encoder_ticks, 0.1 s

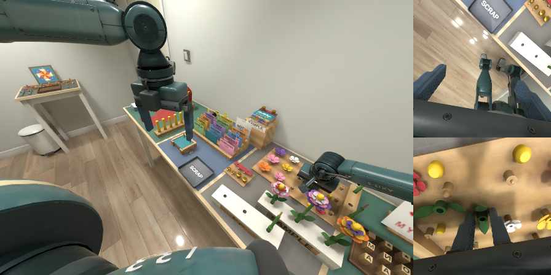R joints 84 39 -111 83 -115 60 82, 571 -266 25, 31 -16 -94, 44 90 -1, 24. L joints -29 130 51 119 127 -85 54, 353 222 341, 0 0 -100, 0 -100 0, 110. Torso joints 428. Base. Camera 110 29 548, 74 27 -62, 34 -94 0
3002,2493,784,2990,744,2732,2980,24,1718,3530,2627,3399,3491,1080,2664,110,428,0,0,2048

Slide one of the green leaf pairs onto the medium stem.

3002,2493,784,2990,744,2733,2980,20,1718,3530,2627,3399,3491,1080,2664,110,428,0,0,2048
